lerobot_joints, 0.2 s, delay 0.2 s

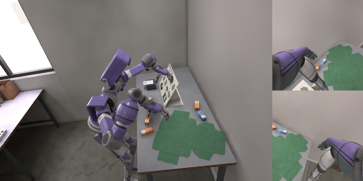R joints 112 63 -46 117 -100 105 -134, 445 -267 446, 0 0 -100, 100 0 0, 96, tips 15 -12 123, 21 106 124, 4 106 125, -13 107 122. L joints 118 35 -55 112 72 -113 66, 467 102 454, 0 0 -100, -100 0 0, 96, tips 15 12 123, 21 -106 124, 4 -106 125, -13 -107 122. Torso joints 467. Base. Camera 591 -1043 1226, -24 78 -58, 97 18 -17
{"right_j1.pos": 111.5, "right_j2.pos": 63.4, "right_j3.pos": -46.4, "right_j4.pos": 116.6, "right_j5.pos": -100.2, "right_j6.pos": 105.1, "right_j7.pos": -134.2, "right_grip.pos": 100, "right_thumb_x.pos": 14.9, "right_thumb_y.pos": -12.0, "right_thumb_z.pos": 123.1, "right_index_x.pos": 21.1, "right_index_y.pos": 105.6, "right_index_z.pos": 124.2, "right_middle_x.pos": 3.9, "right_middle_y.pos": 106.3, "right_middle_z.pos": 125.3, "right_ring_x.pos": -12.6, "right_ring_y.pos": 106.7, "right_ring_z.pos": 121.6, "left_j1.pos": 118.5, "left_j2.pos": 34.8, "left_j3.pos": -55.1, "left_j4.pos": 112.0, "left_j5.pos": 72.0, "left_j6.pos": -113.2, "left_j7.pos": 66.0, "left_grip.pos": 100, "left_thumb_x.pos": 15.1, "left_thumb_y.pos": 12.0, "left_thumb_z.pos": 123.1, "left_index_x.pos": 21.1, "left_index_y.pos": -105.7, "left_index_z.pos": 124.2, "left_middle_x.pos": 4.0, "left_middle_y.pos": -106.2, "left_middle_z.pos": 125.3, "left_ring_x.pos": -12.5, "left_ring_y.pos": -106.9, "left_ring_z.pos": 121.5, "t1.pos": 467.1, "forward.pos": 0.0, "left.pos": 0.0, "turn_left.pos": 0.0}

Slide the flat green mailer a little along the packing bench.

{"right_j1.pos": 111.4, "right_j2.pos": 63.5, "right_j3.pos": -46.5, "right_j4.pos": 116.7, "right_j5.pos": -100.2, "right_j6.pos": 105.0, "right_j7.pos": -134.2, "right_grip.pos": 100, "right_thumb_x.pos": 14.9, "right_thumb_y.pos": -12.0, "right_thumb_z.pos": 123.1, "right_index_x.pos": 21.1, "right_index_y.pos": 105.6, "right_index_z.pos": 124.3, "right_middle_x.pos": 3.9, "right_middle_y.pos": 106.3, "right_middle_z.pos": 125.3, "right_ring_x.pos": -12.6, "right_ring_y.pos": 106.7, "right_ring_z.pos": 121.6, "left_j1.pos": 110.3, "left_j2.pos": 34.3, "left_j3.pos": -52.2, "left_j4.pos": 109.5, "left_j5.pos": 68.8, "left_j6.pos": -107.2, "left_j7.pos": 56.0, "left_grip.pos": 100, "left_thumb_x.pos": 15.1, "left_thumb_y.pos": 12.0, "left_thumb_z.pos": 123.1, "left_index_x.pos": 21.1, "left_index_y.pos": -105.7, "left_index_z.pos": 124.2, "left_middle_x.pos": 4.0, "left_middle_y.pos": -106.2, "left_middle_z.pos": 125.3, "left_ring_x.pos": -12.5, "left_ring_y.pos": -106.9, "left_ring_z.pos": 121.5, "t1.pos": 467.5, "forward.pos": 0.0, "left.pos": 0.1, "turn_left.pos": 0.0}
